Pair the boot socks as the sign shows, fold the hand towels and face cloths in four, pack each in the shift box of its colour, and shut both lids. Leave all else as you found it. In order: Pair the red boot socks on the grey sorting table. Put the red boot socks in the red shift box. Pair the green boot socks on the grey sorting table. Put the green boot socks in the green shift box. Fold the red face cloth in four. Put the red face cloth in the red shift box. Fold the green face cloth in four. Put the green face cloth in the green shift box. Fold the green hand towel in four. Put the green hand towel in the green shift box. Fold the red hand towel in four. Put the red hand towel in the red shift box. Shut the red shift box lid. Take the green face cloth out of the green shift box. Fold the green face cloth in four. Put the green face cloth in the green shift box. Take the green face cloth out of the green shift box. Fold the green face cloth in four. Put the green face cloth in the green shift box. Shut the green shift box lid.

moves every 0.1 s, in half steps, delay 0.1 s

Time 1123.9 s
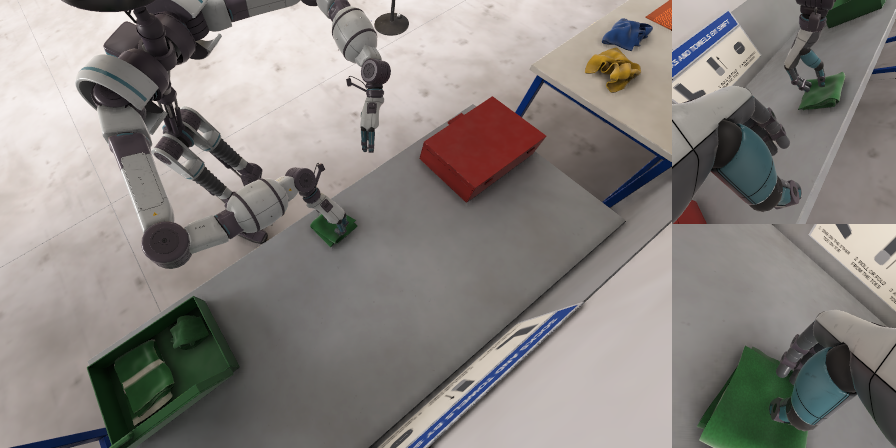C565 R476778385500600500576500435030t521533653i530583654m506584654e366699332 L510752459499598482506518598049t521476654i530408655m506407655e462674588

R500508500
R500508500
R500508500
R500508500
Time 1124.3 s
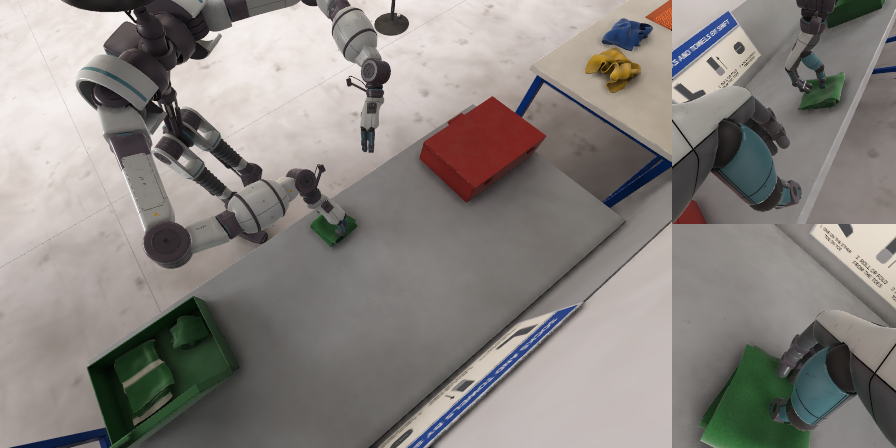C565 R476780385500600500576500435030t521533653i530583654m506584654e366700333 L510752459499598482506518598049t521476654i530408655m506407655e462674588

R500508500
R498510500
R500510500e502498500
R500510500
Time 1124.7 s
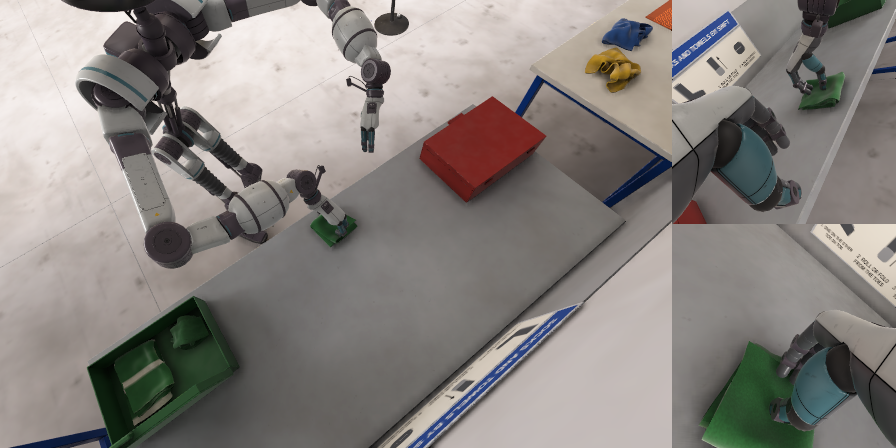C565 R476782385500600500576500435030t521533653i530583654m506584654e366700333 L510752459499598482506518598049t521476654i530408655m506407655e462674588

R500498500
hold
hold
hold
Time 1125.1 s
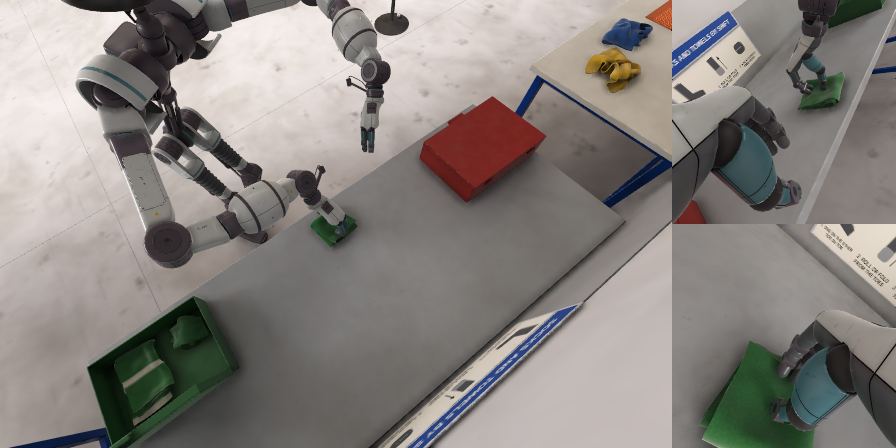C565 R476781385500600500576500435030t521533653i530583654m506583654e366700333 L510752459499598482506518598049t521476654i530408655m506407655e462674588

Rt500499500
hold
R500502502m501500500
R497502504
R495500505500502500500
R493502507
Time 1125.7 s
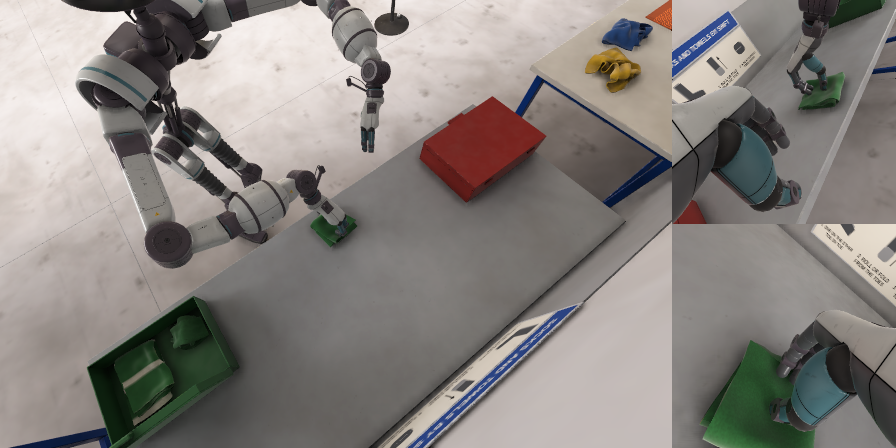C565 R476781386500600500575500434030t521533653i530583654m506584654e366700333 L510752459499598482506518598049t521476654i530408655m506407655e462674588

R493502509500504500500i499500500m500499500
R492502511500504500500i499500500
R492502511500504500500i499500501
R491502509500504500500i500500501m499499501
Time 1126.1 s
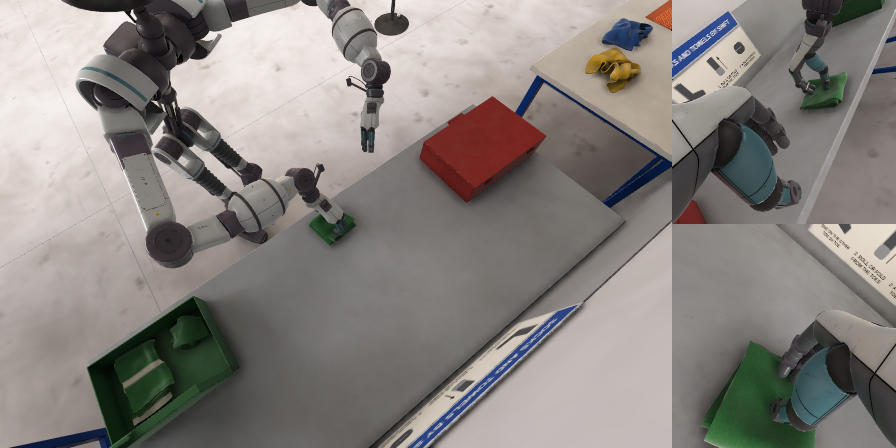C565 R474782388500600500574500432030t521533653i529584655m506583654e367701333 L510752459499598482506518598049t521476654i530408655m506407655e461674588

R491502509500504500500
R493502509m499499500
R495502507502504502500
R495502505
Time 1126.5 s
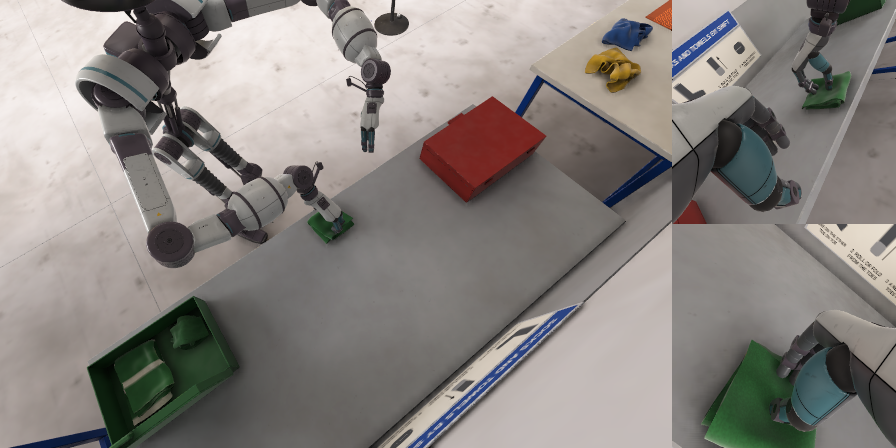C565 R473782389500600500572500431030t521533653i529584655m505583655e367702334 L510752459499598482506518598049t521476654i530408655m506407655e461674588

R497502504500502500500i501499499
Rm500500499
hold
Rt500499501
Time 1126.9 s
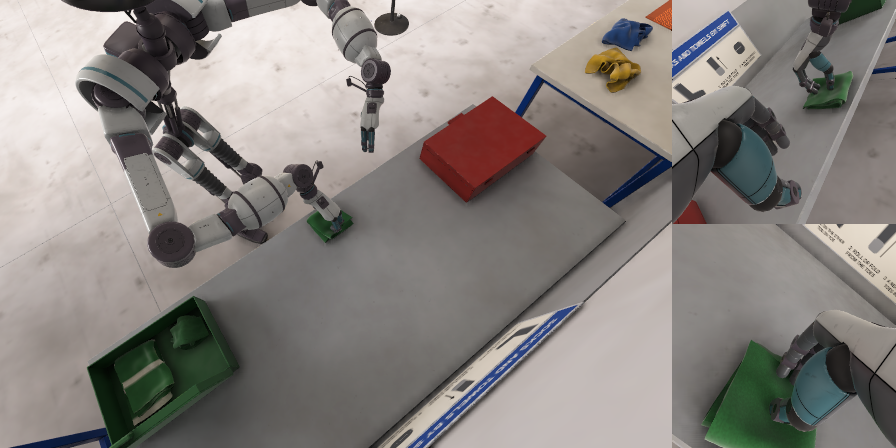C565 R472782390500600500571500430030t521533653i530583654m505583654e367702334 L510752459499598482506518598049t521476654i530408655m506407655e461674588

hold
R498500502
R496502503m501500501
R493502507500502500500
R491502511500504500500m501500501
R490502515500506500500t501499500
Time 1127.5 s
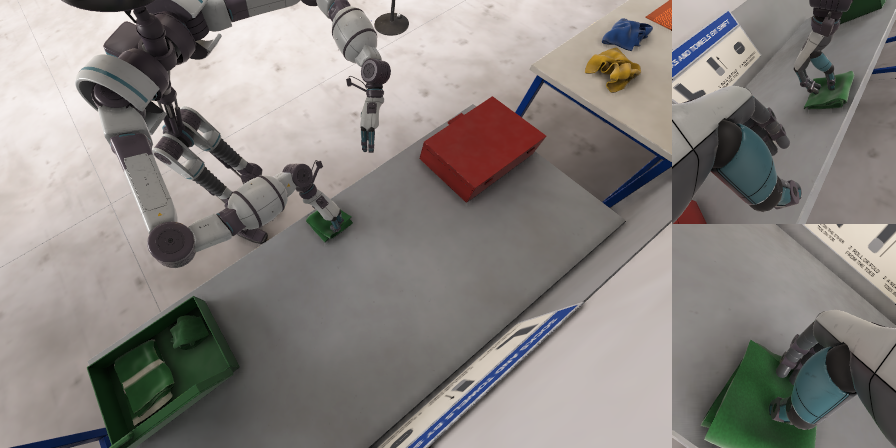C565 R471782391500600500570500429030t521533654i530583655m506583655e367703334 L510752459499598482506518598049t521476654i530408655m506407655e461674588

R490502515500506500500i499500500
R488502515500506502500t501499499
R488502515500506502500t500499499
R488502515500506500500m499500499
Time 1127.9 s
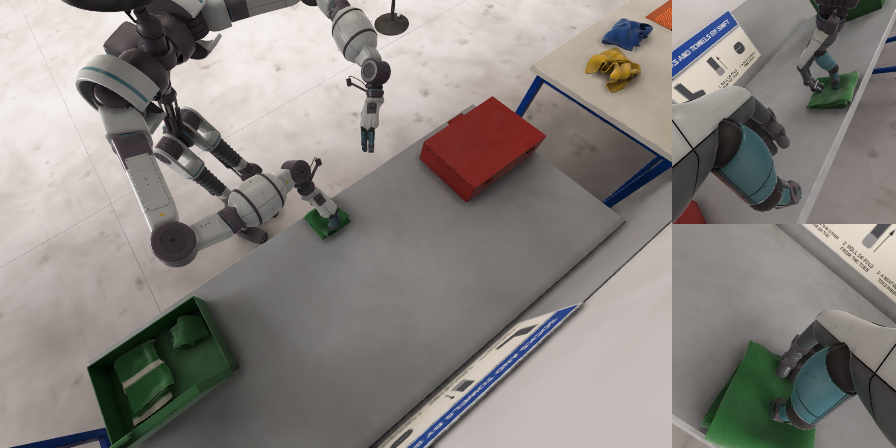C565 R469781394500600500567500426030t522533653i529583655m506584655e368704335 L510752459499598482506518598049t521476654i530408655m506407655e462674588

R488502515500506500500
R488502515
R488502515500504502500i500499500m500499500
R488502515502506500500t500504500i500497500m500498500
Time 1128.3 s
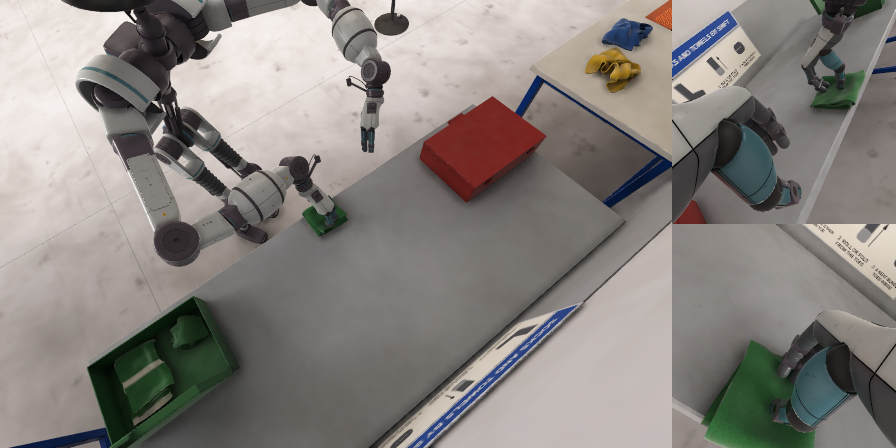C565 R466782397500600500565500424030t522532653i529583655m506584654e369705336 L510752459499598482506518598049t521476654i530408655m506407655e462674588

R488502515502506500500t500508499i500494499m500497500
R488502515500506500500t500509498i500494498m500497499
R490502513t500505499i500496499m500497499
R492502511500504502500t500500501m500498500
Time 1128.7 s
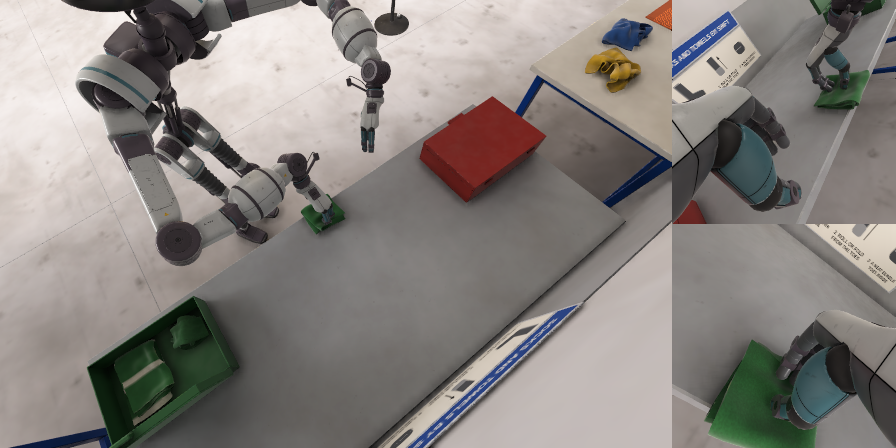C565 R464782400500600500561500421019t522540651i529578653m506581654e369707337 L510752459499598482506518598049t521476654i530408655m506407655e461674588

R495500509t500497501i500501501
R495502505500502500500t500496501
R498502502t500498500
hold
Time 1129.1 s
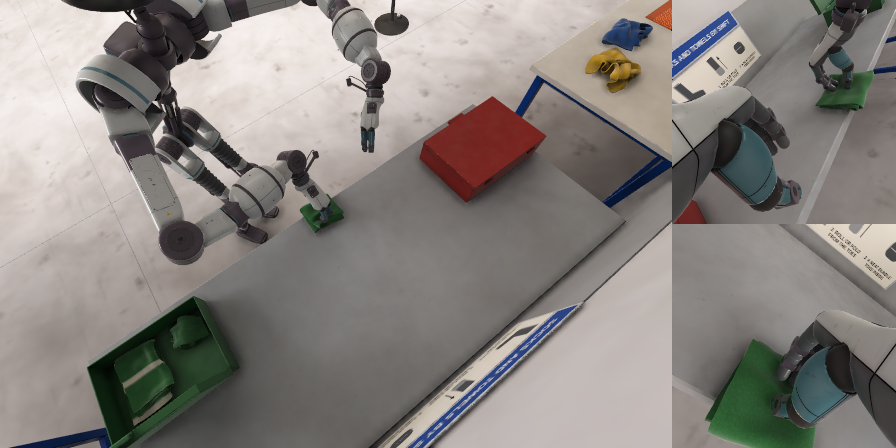C565 R463782401500600500560500420021t522538652i529579654m506580654e370708337 L510752459499598482506518598049t521476654i530408655m506407655e462674588

Rt500499500
Rt500498501
hold
R497502504
R495502505
R495502505500502500500
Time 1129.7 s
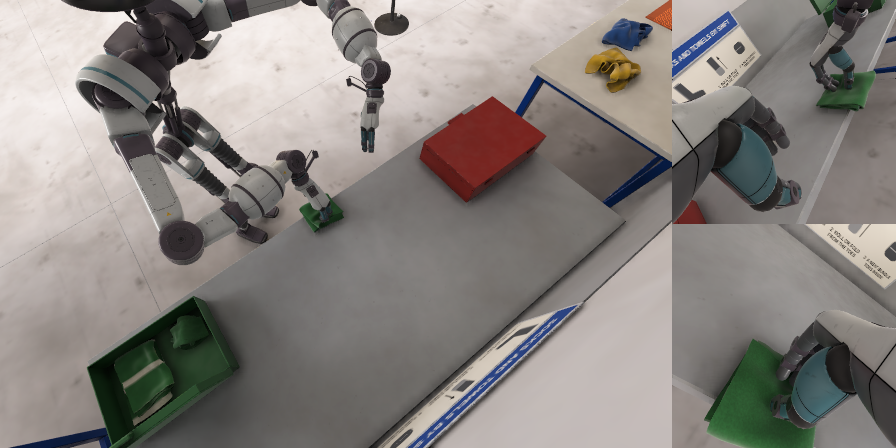C565 R462782402500600500560500420022t522537653i529579654m506580654e370708337 L510752459499598482506518598049t521476654i530408655m506407655e461674588

R497502506m500499500
R497502506
R497500504
R497500504
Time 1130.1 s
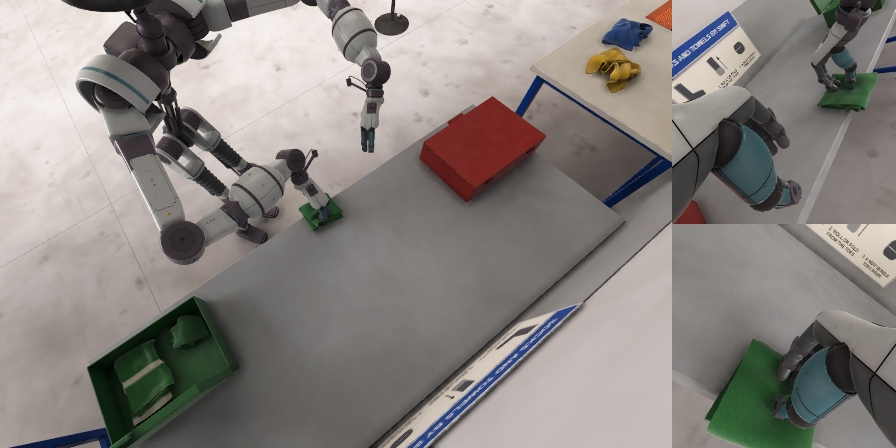C565 R462782403500600500559500419022t522537653i529579654m506580654e370708338 L510752459499598482506518598049t521476654i530408655m506407655e461674588

R498502502
hold
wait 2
R500496500
R500492500
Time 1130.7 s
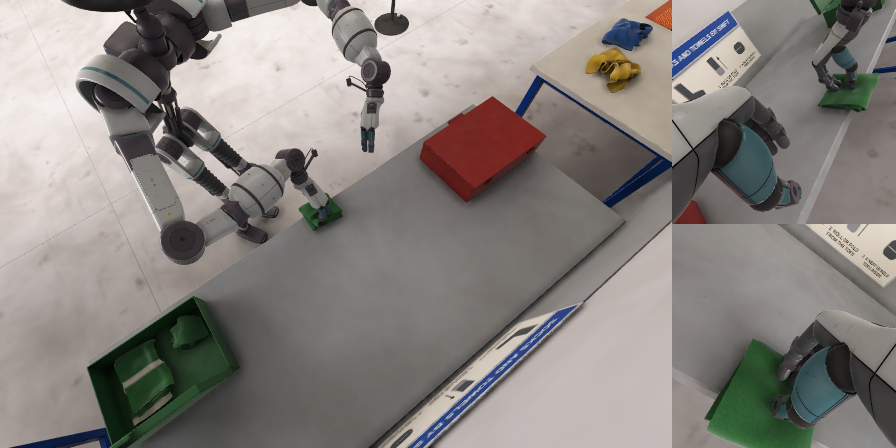C565 R461782403500600500559500419022t522536653i529579654m506580654e370708338 L510752459499598482506518598049t521476654i530408655m506407655e462674588

R500486502498500500500
R500482502496500499500
R500482502
R498486500498500498500t500497500i501504500m500504500
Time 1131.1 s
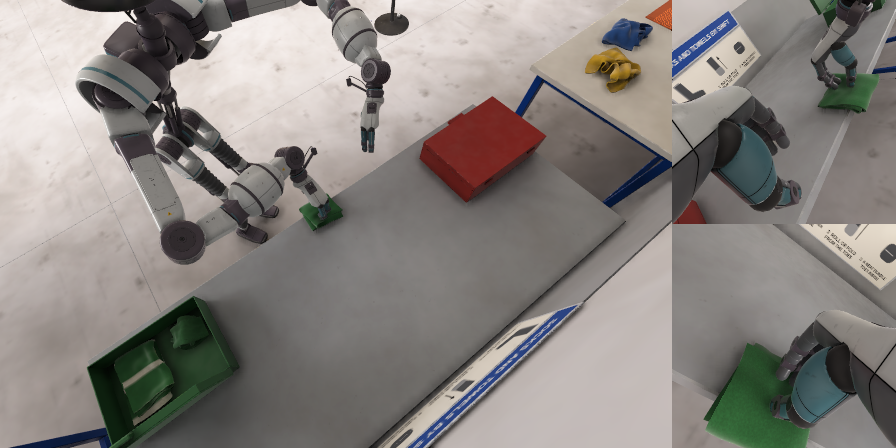C565 R461778403501600498559498419022t522536653i529579654m506580654e371708338 L510752459499598482506518598049t521476654i530408655m506407655e461674588

R498490500
R500492500498500500500t500497500
hold
hold
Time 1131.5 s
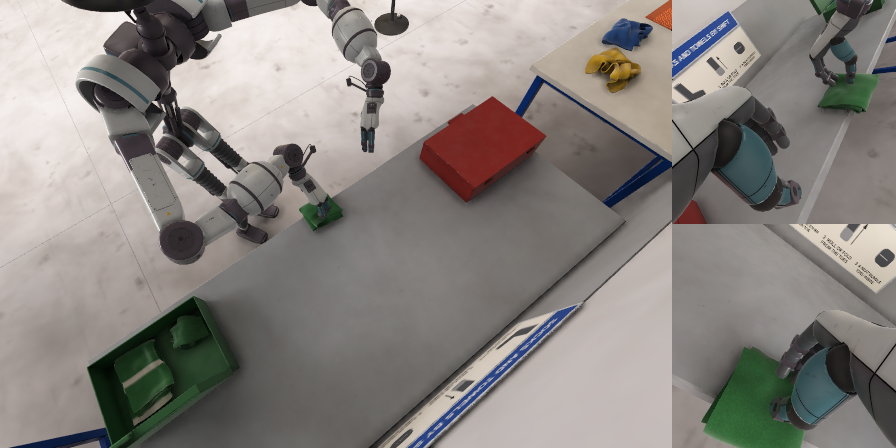C565 R461776403502600497559497420029t521533653i530583654m506583654e371707338 L510752459499598482506518598049t521476654i530408655m506407655e461674588

hold
hold
Re487528504
Re479552509
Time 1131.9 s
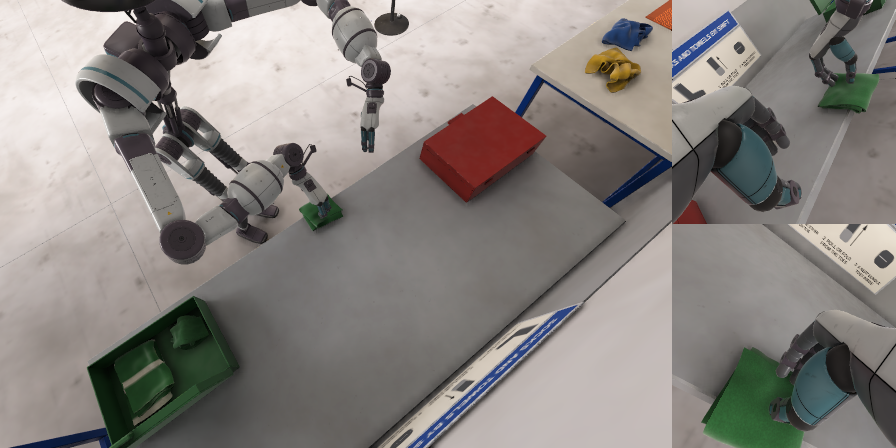C565 R461776403501600497559497419030t521533653i530583654m506583654e370709338 L510752459499598482506518598049t521476654i530408655m506407655e461674588

R498502500e476558513
Re478554515
Re478552517
Re477554519
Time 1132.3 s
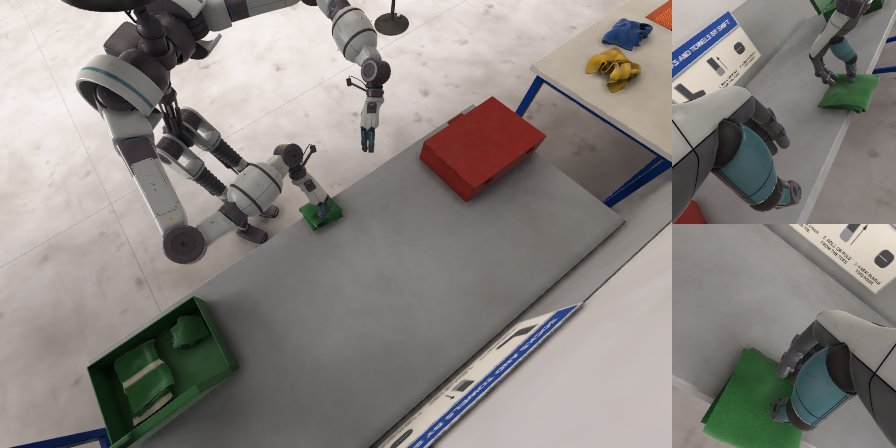C565 R461776403501600498559497419030t521533653i530583654m506583654e365721341 L510752459499598482506518598049t521476654i530408655m506407655e461674588

Re479554521
R500502500e479554521
Re479554523
Re480554528
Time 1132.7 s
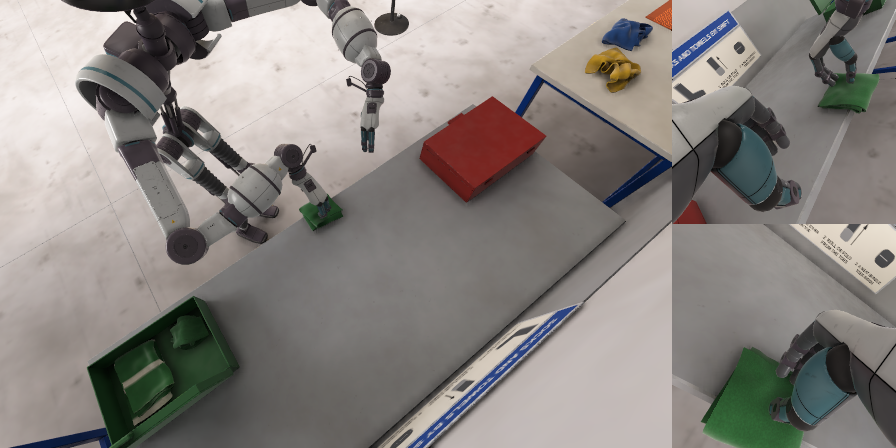C565 R461776403501600498559497419030t521533653i530583654m506583654e361732346 L510752459499598482506518598049t521476654i530408655m506407655e462674588

Re480552530
Re480552532
Re481552534
Re481552538
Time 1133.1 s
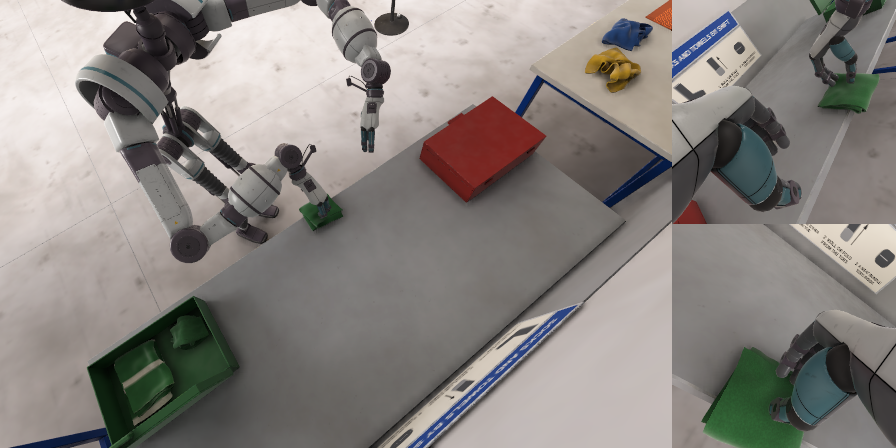C565 R461776403501600498559497419030t521533653i530583654m506583654e357743353 L510752459499598482506518598049t521476654i530408655m506407655e461674588

R500502502e483552540
Re482552542
Re482552544
R500500500e484548546
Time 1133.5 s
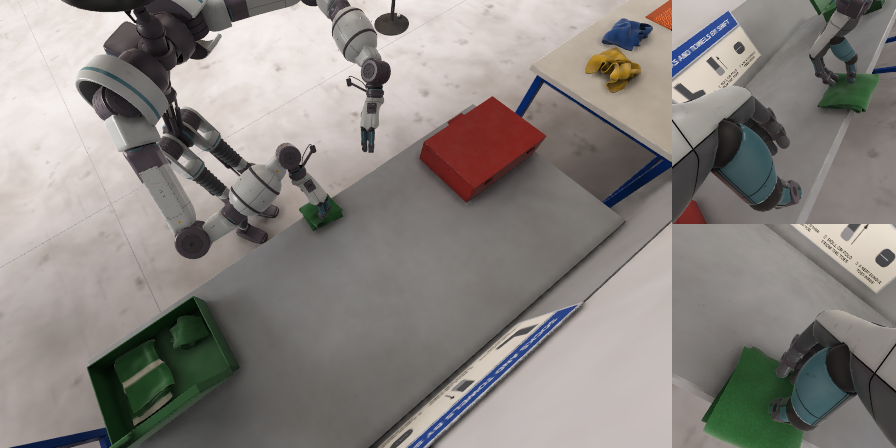C565 R461776403501600498559497419030t521533653i530583654m506583654e353754362 L510752459499598482506518598049t521476654i530408655m506407655e462674588

Re485546551
R500502500e485546552
Re487546555
Re488544557
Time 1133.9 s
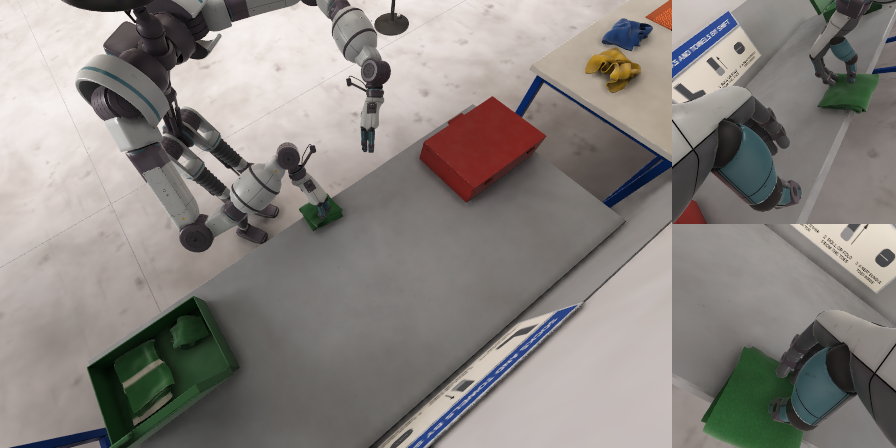C565 R461776403501600498559498419030t521533653i530583654m506583654e350764373 L510752459499598482506518598049t521476654i530408655m506407655e461674588

Re488542561
Re490540563
R500502502e491538565
Re491536565
